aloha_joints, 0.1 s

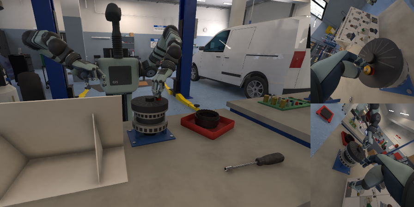R joints 151 48 42 107 21 -36 -73, 488 -140 239, 9 20 -98, 40 89 22, 57, tips 12 5 104, 20 74 105, 6 74 105, -8 34 55. L joints 147 18 20 91 -4 -35 -48, 566 112 197, 1 -2 -100, -60 80 -2, 0, tips 2 -50 95, 20 -49 105, 6 -47 105, -8 -36 47. Torso joints 622. Base. Camera 1184 -104 384, -90 29 -33, 31 95 1
[2.564, 0.318, 0.350, 1.587, -0.069, -0.606, -0.839, 0.00, 0.002, -0.050, 0.095, 0.020, -0.049, 0.105, 0.006, -0.047, 0.105, -0.008, -0.036, 0.047, 2.630, 0.844, 0.734, 1.869, 0.361, -0.631, -1.267, 0.71, 0.012, 0.005, 0.104, 0.020, 0.074, 0.105, 0.006, 0.074, 0.105, -0.008, 0.034, 0.055, 0.622, 0.000, 0.000, 0.000]

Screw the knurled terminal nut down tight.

[2.566, 0.318, 0.349, 1.590, -0.068, -0.608, -0.839, 0.00, 0.015, -0.060, 0.090, 0.016, -0.031, 0.098, 0.004, -0.030, 0.096, -0.008, -0.036, 0.047, 2.631, 0.843, 0.735, 1.872, 0.362, -0.629, -1.265, 0.71, 0.012, 0.004, 0.104, 0.020, 0.074, 0.105, 0.006, 0.074, 0.105, -0.008, 0.034, 0.055, 0.622, 0.000, 0.000, 0.000]
